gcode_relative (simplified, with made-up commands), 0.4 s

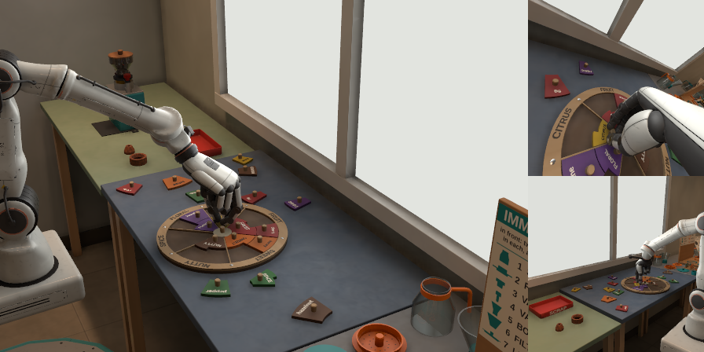R 557 -180 817, 0 0 -100, 70 -72 0, 3, tips 22 54 177, 34 79 178, 9 77 178, -14 60 82, -31 59 74. Base. Camera -122 -1614 1696, 44 78 -43, 87 -50 -1

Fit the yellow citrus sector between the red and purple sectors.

G91 G1 X-0.5 Y-0.1 Z-0.8 A0.0 B0.0 C0.0 S8.6
M100 (thumb) -0.5 -8.5 2.4
M100 (index) 0.9 6.8 1.4
M100 (middle) 0.1 5.0 1.4
